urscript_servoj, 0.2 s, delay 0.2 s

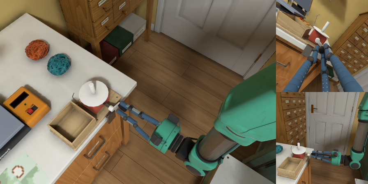R joints -6 25 84 72 6 -92 102, 717 45 801, 100 1 1, 0 -20 98, 23. Torso joints 145. Camera 502 296 1517, 26 -41 -88, -81 -58 3
servoj([-0.1102, 0.4350, 1.4714, 1.2603, 0.1040, -1.6011, 1.7723])
rq_move(210)
set_torso([0.145])

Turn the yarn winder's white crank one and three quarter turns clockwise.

servoj([-0.1820, 0.4895, 1.4679, 1.2132, 0.1787, -1.5982, 1.7739])
